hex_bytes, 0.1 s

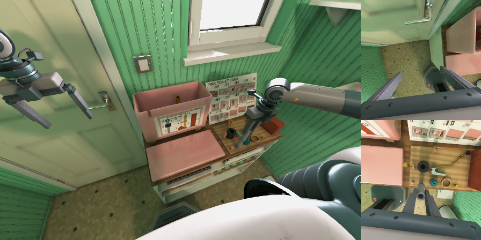R 359 518 380, 0 100 0, 96 0 27, 25. L -417 334 301, 0 100 0, 94 0 34, 128. Base. Head -20 48. Camera 1469, 0 75 67, 100 0 0

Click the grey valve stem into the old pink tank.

7FB8017C7800800800FFF800800800800800800000800800800800800
